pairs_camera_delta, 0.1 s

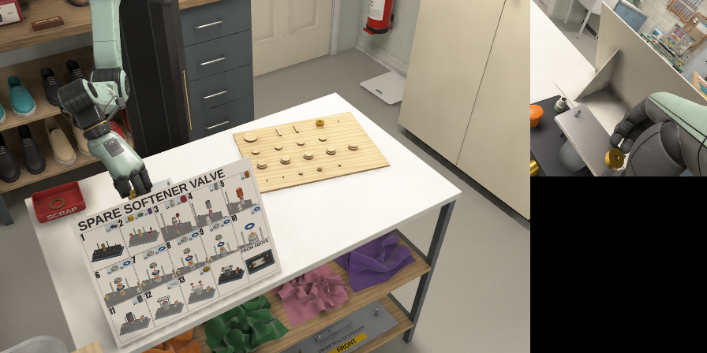R -326 37 1306, 0 75 66, 73 45 -51, 34, tips 20 30 148, 30 83 150, 8 83 149, -13 48 79. Base. Camera 1042, -1 -75 -66

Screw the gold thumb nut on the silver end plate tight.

position x=+0 y=+0 z=+0 rotation rx=+0.2 ry=-14.8 rz=-13.8 grip=-1 thumb thumb_x=+0 thumb_y=+0 thumb_z=+0 index index_x=+0 index_y=+0 index_z=+0 middle middle_x=+0 middle_y=+0 middle_z=+0 ring ring_x=+0 ring_y=+0 ring_z=-1 | base forward=+0 left=+0 turn_left=+0.0
